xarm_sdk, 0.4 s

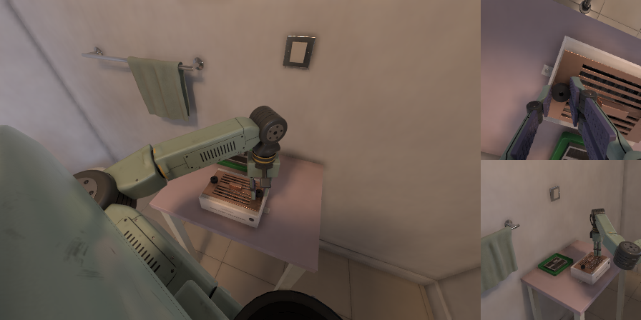R 530 213 101, 0 0 -100, -60 80 0, 25. Base. Camera 221 51 557, 58 45 -68, 62 -79 0
arm.set_servo_cartesian([530.1, 212.9, 101.0, -179.8, -0.2, -143.3])
arm.set_gripper_position(178)
base.move(0.0, 0.0, 0.0)

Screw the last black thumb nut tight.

arm.set_servo_cartesian([530.3, 214.3, 101.2, -180.0, 0.0, -186.9])
arm.set_gripper_position(152)
